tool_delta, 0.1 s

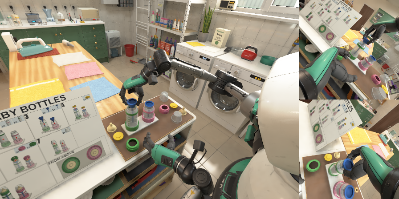R -53 382 471, -1 100 -1, -99 -1 13, 32, tips 15 22 124, 24 69 125, 6 69 125, -10 42 56, -22 41 51. L 67 462 354, -2 34 94, 100 0 2, 70, tips 15 -4 125, 24 -89 126, 6 -90 126, -10 -40 66, -21 -39 60. Base. Camera 1420, 4 61 79, 100 -6 0

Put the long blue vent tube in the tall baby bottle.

R500500500500500500485t500503500i500498500m500498500r500501500l500500500 L500500500500500500501t500500500i500500500m500500500r500500500l500500500 B500500500
